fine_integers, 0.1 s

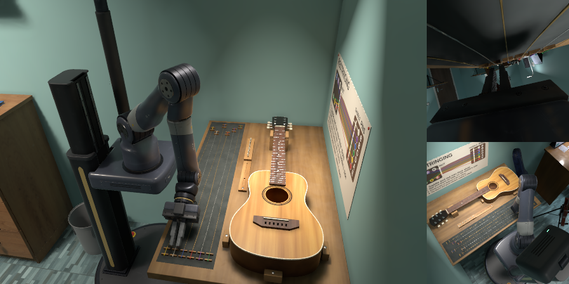R 296 -347 27, -1 -89 -46, 100 -1 -1, 10. Base. Camera 569 -975 816, -18 82 -54, 98 19 -4
29563,-34718,2719,15544,15509,-9532,973,0,0,0

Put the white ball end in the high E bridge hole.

29538,-35277,2177,15541,15507,-9518,987,-2,4,1
